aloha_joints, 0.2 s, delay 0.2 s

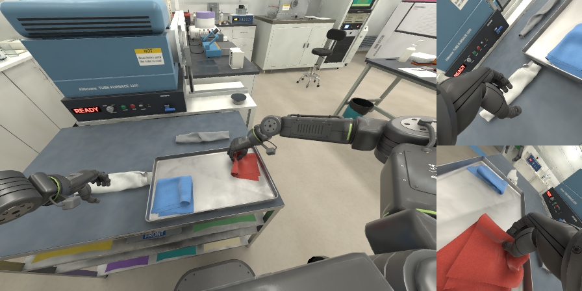R joints 92 57 -109 103 117 -39 -47, 488 -160 34, 2 7 -100, 24 97 7, 1, tips 13 35 102, 18 48 105, 3 48 104, -11 44 102, -23 46 92. L joints 106 92 -112 140 59 -58 46, 400 293 92, 0 0 -100, -99 17 0, 40, tips 12 -13 104, 17 -65 105, 3 -65 105, -11 -66 102, -23 -68 92. Torso joints 615. Base. Camera 132 -15 507, 68 -13 -72, -19 -98 0
[1.856, 1.606, -1.961, 2.437, 1.033, -1.021, 0.807, 0.49, 0.012, -0.013, 0.104, 0.017, -0.065, 0.105, 0.003, -0.065, 0.105, -0.011, -0.066, 0.102, -0.023, -0.068, 0.092, 1.608, 0.990, -1.910, 1.804, 2.044, -0.685, -0.818, 0.01, 0.013, 0.035, 0.102, 0.018, 0.048, 0.105, 0.003, 0.048, 0.104, -0.011, 0.044, 0.102, -0.023, 0.046, 0.092, 0.615, 0.000, 0.000, 0.000]

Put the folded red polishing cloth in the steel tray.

[1.856, 1.606, -1.961, 2.437, 1.034, -1.021, 0.807, 0.49, 0.012, -0.013, 0.104, 0.017, -0.065, 0.105, 0.003, -0.065, 0.105, -0.011, -0.065, 0.102, -0.023, -0.068, 0.092, 1.614, 0.967, -1.922, 1.799, 2.022, -0.683, -0.788, 0.00, 0.013, 0.034, 0.103, 0.018, 0.048, 0.105, 0.003, 0.048, 0.104, -0.011, 0.048, 0.102, -0.023, 0.050, 0.092, 0.615, 0.000, 0.000, 0.000]
